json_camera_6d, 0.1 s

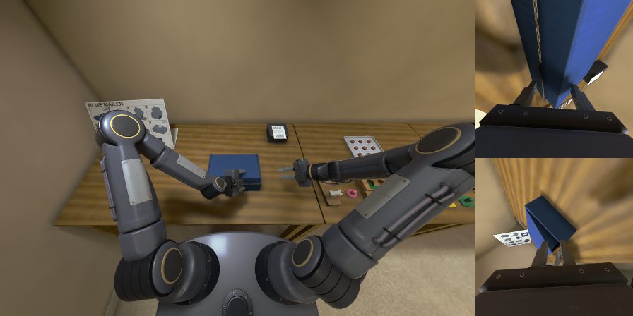R 209 74 736, -73 11 67, 31 93 19, 24. L 25 104 756, 50 0 87, 0 -100 0, 70. Base. Head 0 53. Camera 773, 0 -60 -80
{"right": {"position": [0.209, 0.074, 0.736], "rotation": [0.602, -0.347, 0.719, 0.314, 0.931, 0.187], "gripper": 0.024}, "left": {"position": [0.025, 0.104, 0.756], "rotation": [-0.865, -0.004, 0.502, 0.002, -1.000, -0.005], "gripper": 0.070}, "base": [0.000, 0.000, 0.000], "head": [-0.001, 0.926]}

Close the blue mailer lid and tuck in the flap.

{"right": {"position": [0.223, 0.060, 0.745], "rotation": [0.715, -0.297, 0.633, 0.371, 0.928, 0.016], "gripper": 0.024}, "left": {"position": [0.025, 0.115, 0.766], "rotation": [-0.866, -0.002, 0.501, 0.002, -1.000, -0.002], "gripper": 0.070}, "base": [0.000, 0.000, 0.000], "head": [-0.001, 0.926]}
